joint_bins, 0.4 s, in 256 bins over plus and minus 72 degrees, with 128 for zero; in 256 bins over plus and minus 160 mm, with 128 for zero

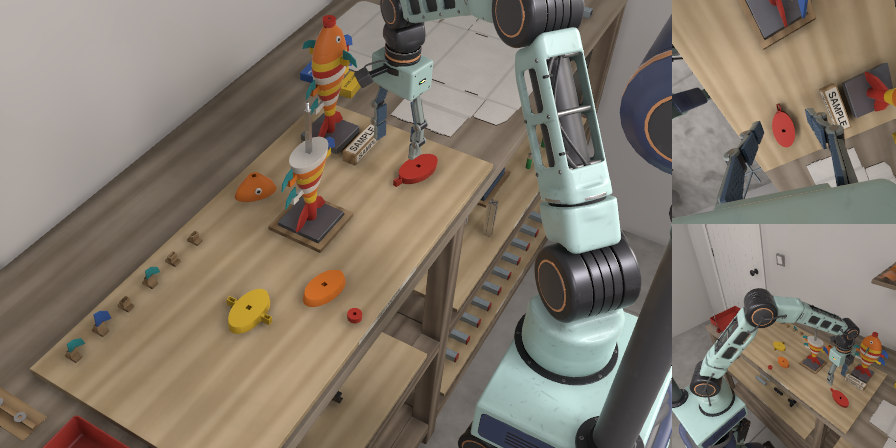R joints 41 34 8 88 -5 58 -108, 475 -307 122, 0 1 -100, 98 -22 0, 75. Torso joints 354. Base. Camera -76 821 1121, 37 -61 -70, -85 -52 0

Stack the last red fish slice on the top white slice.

134 136 125 128 128 120 126 139 128 128 128 128
